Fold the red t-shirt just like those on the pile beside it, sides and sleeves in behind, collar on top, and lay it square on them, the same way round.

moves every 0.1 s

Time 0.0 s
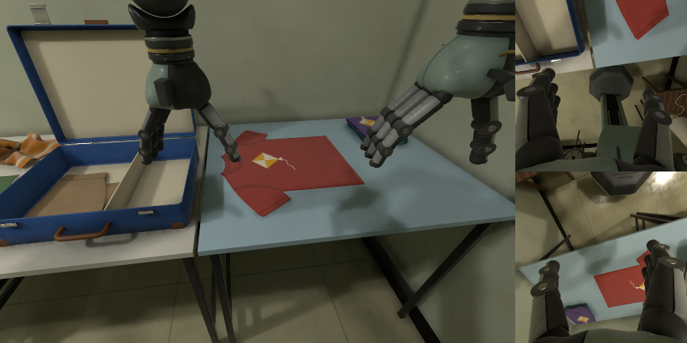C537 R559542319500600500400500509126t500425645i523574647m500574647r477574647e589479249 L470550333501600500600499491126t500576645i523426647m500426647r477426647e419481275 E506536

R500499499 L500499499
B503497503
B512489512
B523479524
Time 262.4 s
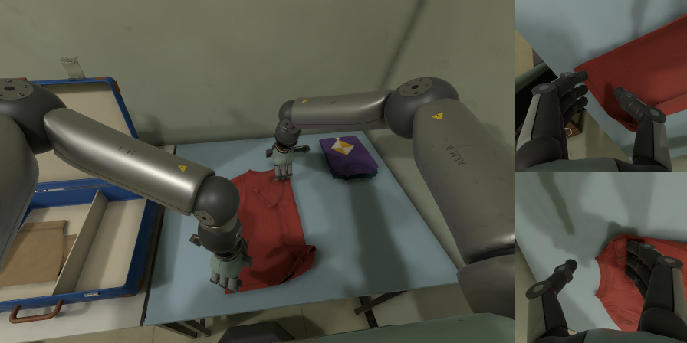C549 R517659395494596527521527406075t500453645i523545647m500545647r477546646e565552328 L485647297504600504544495590040t500529645i523472647m500472647r477472647e419544311 E493549

Rr500500501 L508492503499516499500t500502500i500499500m500499500r500499500e498493500
L508493503499516499500t500505500i500496500m500495500r500496500
L509493503498516499500t500502500i500498500m500498500r500499500
L510493504498516499500t500505500i500495500m500495500r500495500
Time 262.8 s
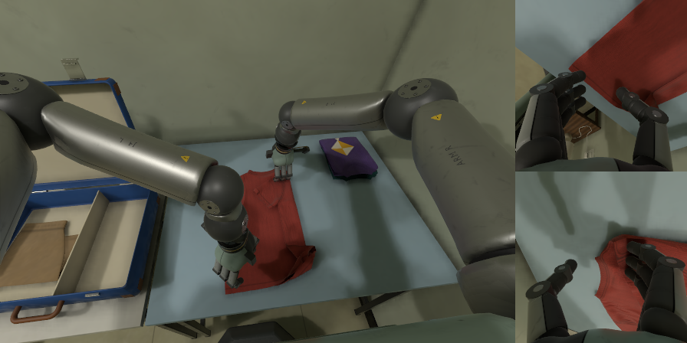C549 R517660395494596527521527406075t500453645i523545646m500545647r477545647e565552328 L489645298507600500564496576047t500533645i523469647m500469647r477469647e420542311 E493549

Ri500500501 L510494504499516499500t500501500i500498500m500499500r500498500
L509495504499516500500t500504500i500496500m500496500r500495500
L509495504498516500500t500502500i500498500m500498500r500498500
L510495504498516499500t500505500i500495500m500495500r500496500
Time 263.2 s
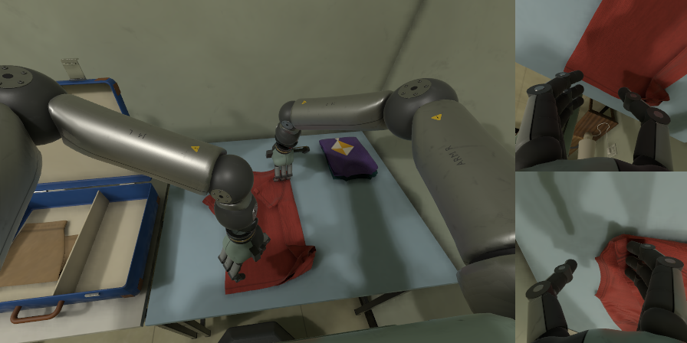C549 R517660395494596526521527406075t500453645i523545647m500545647r477545647e565552328 L494643300507600496581497558052t500536645i523465647m500466647r477465647e423540311 E493549

L510496504499516499500t500502500i500498500m500498500r500499500
L509497503499516499500t500505500i500496500m500496500r500496500
Rr500501500 L509498503498516499500t500502500i500499500m500498500r500498500
Rm500501500 L509499503498516499500t500505500i500495500m500495500r500495500
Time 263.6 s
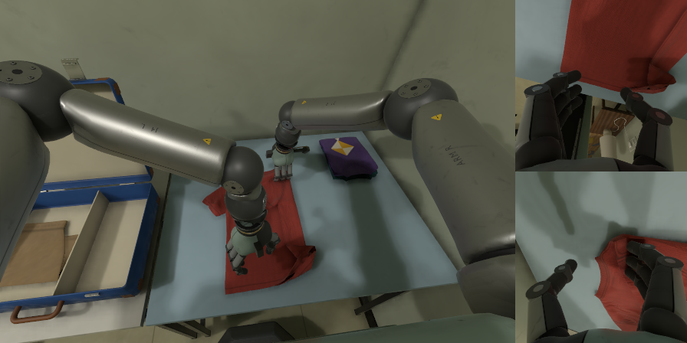C549 R517660395494596526521527406075t500453645i523545647m500545647r477546647e565552328 L498642302506599491593497536059t500539645i523462647m500462647r477462647e426539312 E493549

L509499503499516498500t500502500i500498500m500498500r500498500e509495500
L508499503500516497500t500505500i500495500m500495500r500495500
L508500503500516496500t500502500i500498500m500498500r500498500
L509500503499516496500t500505500i500495500m500495500r500495500
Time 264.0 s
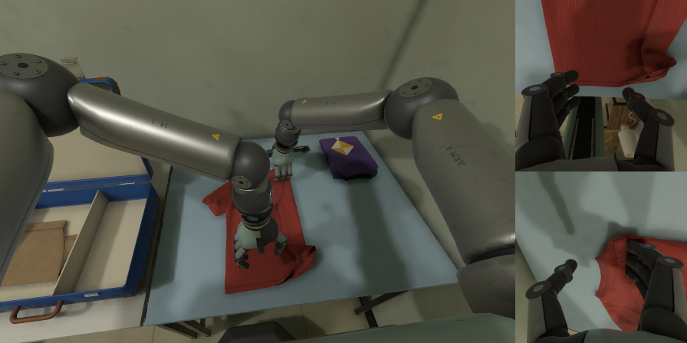C549 R517659395494596527521527406075t500453645i523546647m500546647r477546647e565552328 L502641304509599489599493512067t500543645i523458647m500458647r477458647e429537312 E493549

L510500503499516496500t500502500i500498500m500498500r500498500
L510499504500515496500t500505500i500495500m500495500r500495500
Rr500500499 L510499504500516496500t500503500i500498500m500498500r500498500
L510500504500516496500t500506500i500495500m500495500r500495500
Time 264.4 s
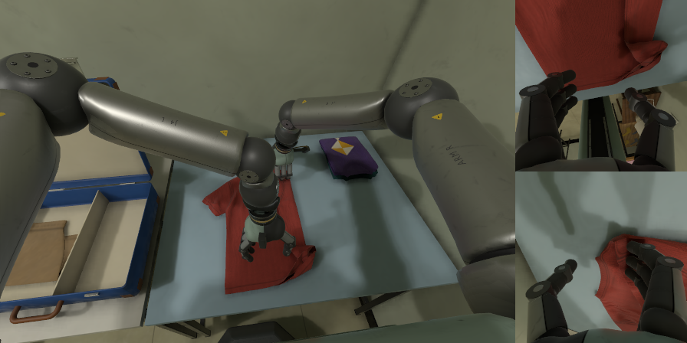C549 R517659395494596527521527406075t500453645i523546647m500546647r477546646e565552328 L507641306511598485598487487074t500546645i523455647m500455647r477455647e432537312 E493549

L510500503499516496500t500503500i500498500m500498500r500498500
L510499503499516496500t500505500i500495500m500495500r500495500
L510499504500515496500t500502500i500498500m500498500r500498500
Rr500500501 L510500504500515496500t500505500i500495500m500495500r500495500
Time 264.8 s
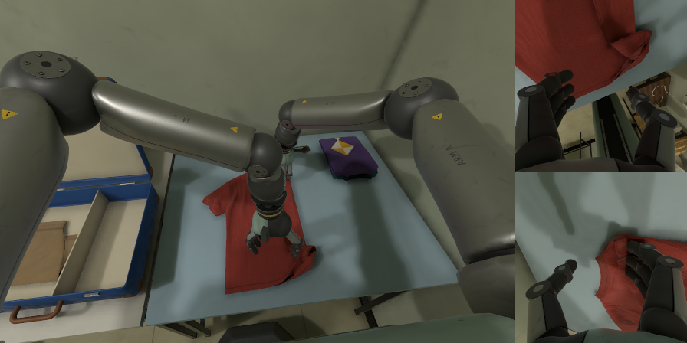C549 R517659395494596527521527406075t500453645i523546647m500546647r477546646e565552328 L511641307513597482591481464082t500550645i523451647m500451647r477451647e435537312 E493549

Ri500500499 L510500503499516496500t500502500i500498500m500498500r500498500
L511499503499516496500t500505500i500495500m500495500r500495500
L511499503500516496500t500502500i500498500m500499500r500498500
L510500502500516496500t500505500i500496500m500496500r500495500
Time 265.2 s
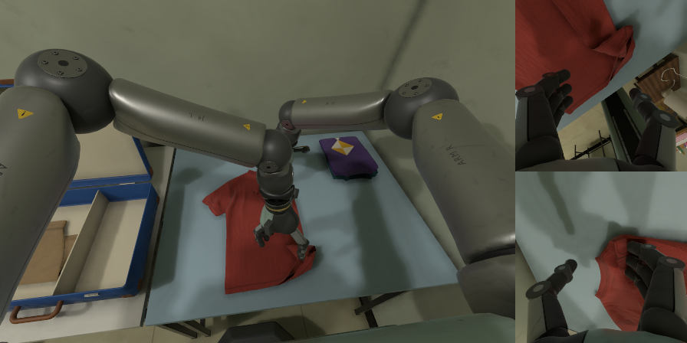C549 R517659395494596527521527406075t500453645i523546646m500546647r477546646e565552328 L516641309514596477578475443089t500554645i523447647m500447647r477447647e440536312 E493549

L510500502500516496500t500502500i500499500m500498500r500499500
Ri500500501 L511500503500516496500t500505499i500495499m500495499r500496499
L510499502499516496500t500502499i500498499m500498499r500498499
L509499501499516496500t500506500i500495500m500495500r500495500
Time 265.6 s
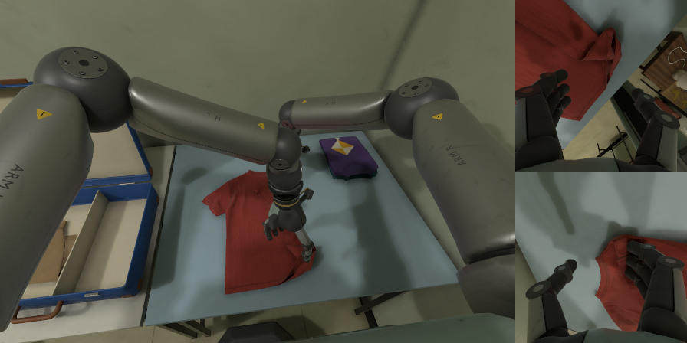C549 R517659395494596527521527406075t500453645i523546647m500546647r477546646e565552328 L521641310514595473560470426096t500557645i523444647m500444647r477444646e446536312 E493549

Rm500500501 L509501501500514496500t500508500i500493500m500493500r500493500
Rm500500501 L509503501500511497500t500509500i500492500m500492500r500492500
Rm500500501 L509506501500509497500t500501500i500501500m500501500r500501500
Rm500500499 L509511500501508497500t500501500i500499500m500499500r500499500
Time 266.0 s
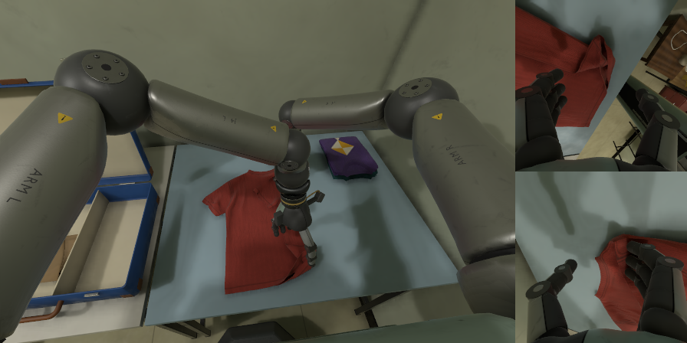C549 R517659395494596527521527406074t500453645i523546647m500545647r477545647e565552328 L525644311513595471545468417107t500564645i523439647m500438647r477438647e452536311 E493549

Rm500500499 L508515500501508497500t500503500i500497500m500497500r500497500
L508519500500508497500
L508521501500508497500t500502500i500499500m500499500r500499500
L508521501501508498500t500502500i500499500m500499500r500499500
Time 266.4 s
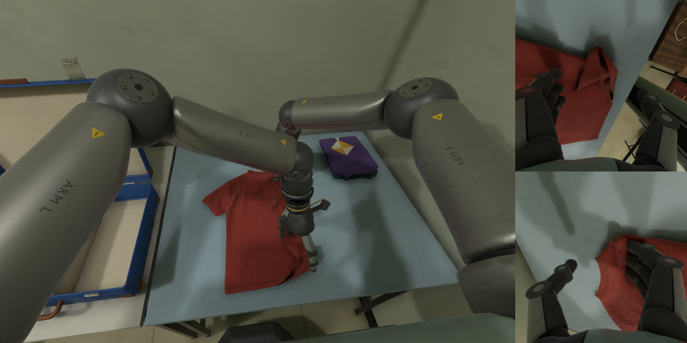C549 R517659395494596527521527406074t500453645i523546647m500545646r477545647e565552328 L529652311513594469533467412114t500567645i523435647m500435647r477435647e458541311 E493549

L507517500501507498500i500499500r500499500
L503509499
L500502499500501499500
hold
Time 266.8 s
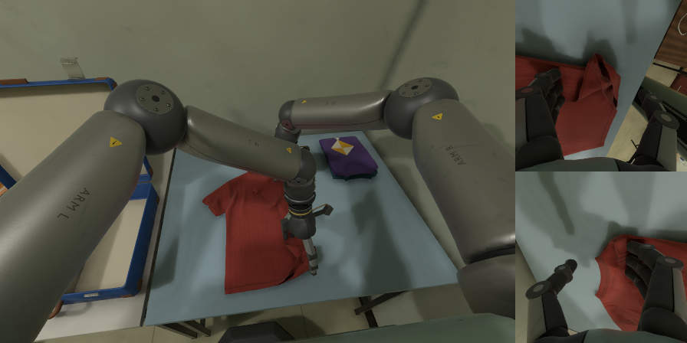C549 R517659395494596527521527406074t500453645i523546647m500545646r477545647e565552328 L531656312513594469528466410116t500568645i523434647m500434647r477434647e461545311 E493549

Rm500501501
hold
hold
L498499500
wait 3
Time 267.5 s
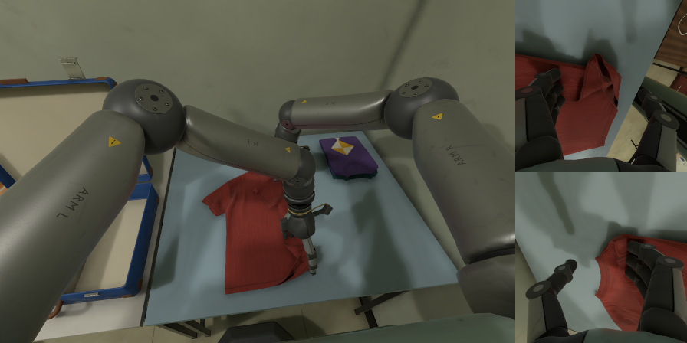C549 R517659395494596527521527406075t500453645i523546647m500546647r477546647e565552328 L531656312513594469528466410116t500568645i523434647m500434647r477434647e461544311 E493549

L500499495t500499500i500501500r500501500
L500499491t500498500m500501500
L500500489t500496501r500502500
L501500488t500499500i500501500
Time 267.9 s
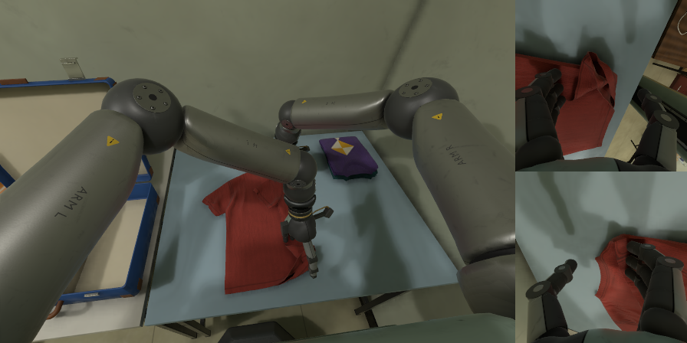C549 R517659395494596527521527406075t500453645i523546647m500546647r477546647e565552328 L531656309513594469528467410114t500566645i523435647m500435647r477435647e460544311 E493549

L501499487t500498501
Rm500500499r500500501 L501499486t500495502i500503501m500503501r500502501
L501500486t500499500i500502500m500502500r500501500
L500500485t500497500r500502500
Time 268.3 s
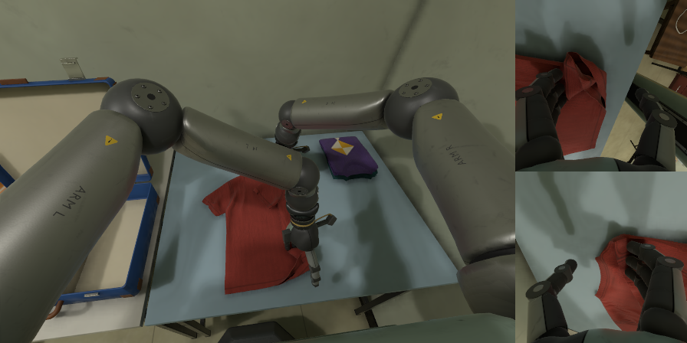C549 R517659395494596527521527406074t500453645i523546647m500545646r477546647e565552328 L532656303513594469528467410109t500564646i523437647m500437647r477437647e460544311 E493549

L500500485t500502499i500500499m500500499r500500499
L500500484t500498499i500502500m500503500r500503500
L501500483t500497500m500503500
Rm500500501 L501499483t500490501i500506501m500507501r500506501
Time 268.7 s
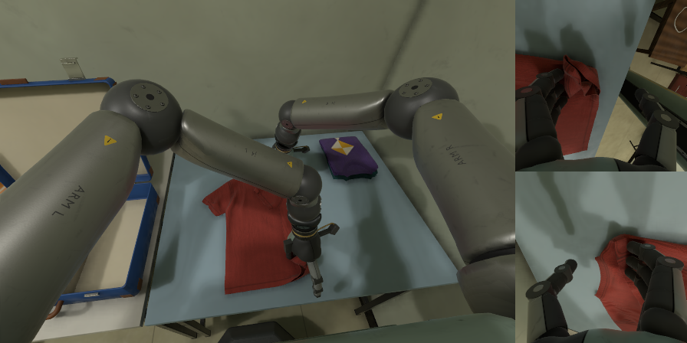C549 R517659395494596526521527406075t500453645i523546647m500546646r477545647e565552328 L532656297513594469528467410109t500562645i523438647m500435646r477439647e460545311 E493549

Rr500501500 L501500483t500499500i500502500m500505501r500502500
L501500483t500499500m500505501r500501500
Ri500499500 L501500482t500494500i500503500m500509502r500504500
L501500482t500501499i500502500m500505502r500502500
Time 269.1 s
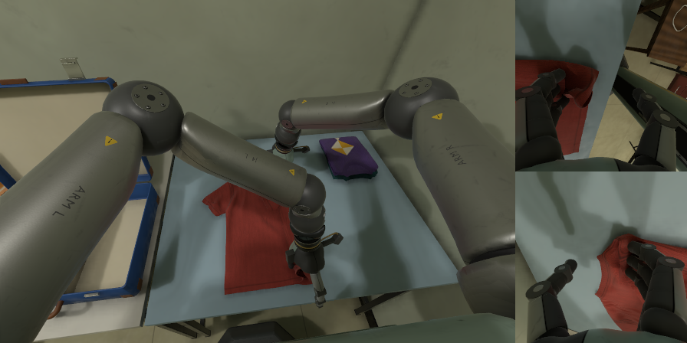C549 R517659395494596526521527406076t500453645i523547647m500547647r477547647e565552328 L533656291513594470528467410110t500558646i523441647m500430644r477442647e460545311 E493549

Rm500498500r500499500 L500500483t500501500i500501500m500507503r500501500
Ri500499500m500498500 L500500485t500496501i500504501m500508502r500503501
Ri500499500m500498500 L500500487t500501500i500502500m500504500r500501500
Rm500498500r500499500 L500500488t500500499m500504500
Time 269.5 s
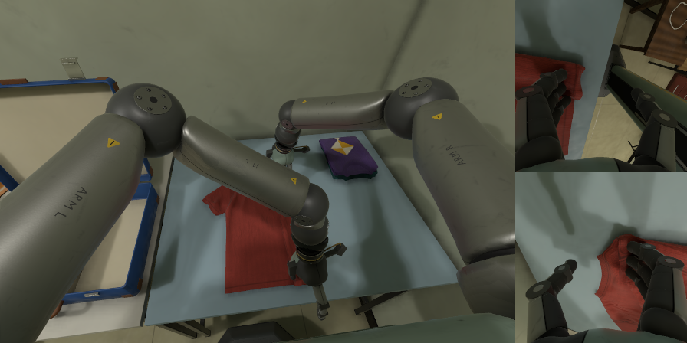C549 R517659395494596526521527406075t500453645i523546647m500546647r477546647e565552328 L533657284513594469528467410099t500556646i523444647m500439647r477444647e461546311 E493549

L500500489t500501499m500503499
Rm500498500 L500500491m500504499
Rr500499500 L499500494t500498500i500501500m500501500r500501500
Lt500493501i500504500m500503501r500505500
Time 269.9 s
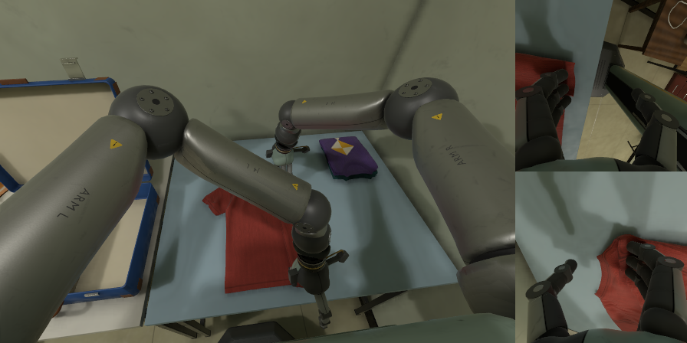C549 R517659395494596526521527406075t500453645i523545647m500546646r477546647e565552328 L533657281513594469528467410097t500557645i523444647m500443646r477444647e462547311 E493549

Lt500501500i500500499m500502501r500500499
Rr500499500 Lt500502500i500499500m500502500r500499500
Lm500502500
Li500499500m500501499
hold
Lm500499500
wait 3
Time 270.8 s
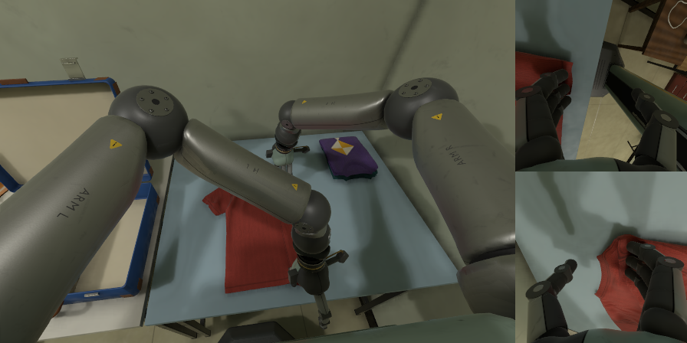C549 R517660395494596526521527406075t500453645i523545647m500545647r477545646e565552328 L533657280513594469528466410096t500557645i523444647m500444647r477444647e461547311 E493549

hold
hold
Rm500499501
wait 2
R500495499r500500501 L499493498t500498500i500502500m500502500r500501500
R500490499 L498487497t500497500
R501487499 L497484496t500489500i500505500m500505500r500505500
